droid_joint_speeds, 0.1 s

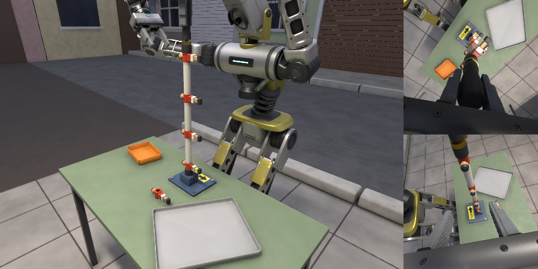R joints 101 65 -60 104 -44 91 -34, 358 -189 1157, 0 71 -71, 100 0 1, 60. L joints 158 -7 -128 58 -13 102 166, 358 -36 1229, 0 0 -100, 89 46 0, 31. Torso joints 337. Base. Camera 913 600 1224, -64 -65 -41, -71 70 1

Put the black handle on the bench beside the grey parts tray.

[0.00, 0.00, 0.00, 0.00, 0.00, 0.00, 0.00, 0.46, 0.00, 0.00, 0.00, 0.00, 0.00, 0.00, 0.00, 0.82, 0.000, 0.000, 0.000, 0.00]
